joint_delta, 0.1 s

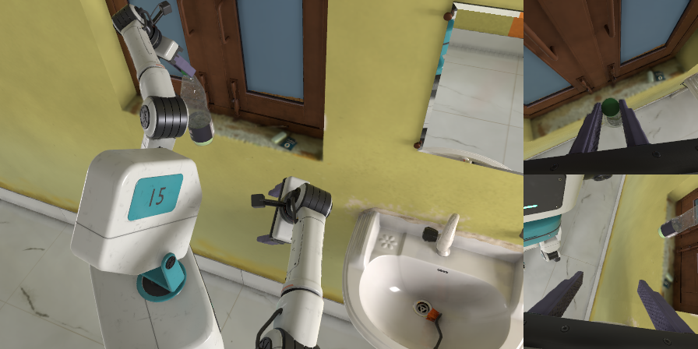R joints 149 17 -119 95 -7 60 -96, 339 86 1265, -14 58 -80, 58 71 41, 100. L joints 154 -3 86 86 53 84 119, 304 602 1349, 44 24 -86, 48 -88 0, 31. Torso joints 406. Camera 132 -557 2195, 20 62 -76, 92 -38 -7

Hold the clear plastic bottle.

R439539479615531289518500 L493466486559514524425495
